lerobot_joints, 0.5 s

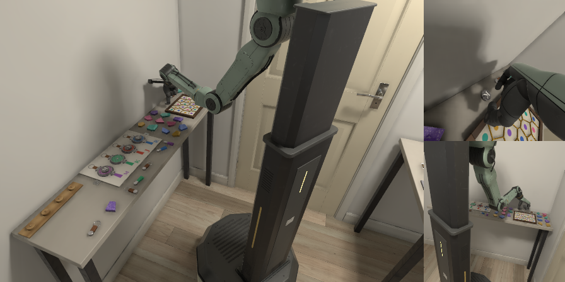R joints -11 26 75 -28 -73 47, 742 50 30, 3 -2 -100, 83 -56 4, 22, tips 22 27 129, 23 85 130, 8 52 89, -13 48 79. Torso joints 714. Base. Camera -522 680 787, 64 -48 -60, -58 -81 3
{"j1.pos": -11.2, "j2.pos": 25.7, "j3.pos": 74.9, "j4.pos": -27.9, "j5.pos": -72.9, "j6.pos": 46.9, "grip.pos": 19, "thumb_x.pos": 22.1, "thumb_y.pos": 27.5, "thumb_z.pos": 128.7, "index_x.pos": 22.7, "index_y.pos": 85.1, "index_z.pos": 130.3, "middle_x.pos": 8.3, "middle_y.pos": 52.4, "middle_z.pos": 89.3, "ring_x.pos": -13.3, "ring_y.pos": 48.1, "ring_z.pos": 79.5, "t1.pos": 714.0, "forward.pos": 0.0, "left.pos": 0.0, "turn_left.pos": 0.0}

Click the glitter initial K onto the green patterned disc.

{"j1.pos": -11.4, "j2.pos": 28.1, "j3.pos": 67.8, "j4.pos": -28.9, "j5.pos": -68.8, "j6.pos": 49.5, "grip.pos": 19, "thumb_x.pos": 22.1, "thumb_y.pos": 27.2, "thumb_z.pos": 128.7, "index_x.pos": 22.7, "index_y.pos": 85.1, "index_z.pos": 130.2, "middle_x.pos": 8.3, "middle_y.pos": 52.4, "middle_z.pos": 89.0, "ring_x.pos": -13.3, "ring_y.pos": 48.1, "ring_z.pos": 78.9, "t1.pos": 714.0, "forward.pos": 0.0, "left.pos": 0.0, "turn_left.pos": 0.0}
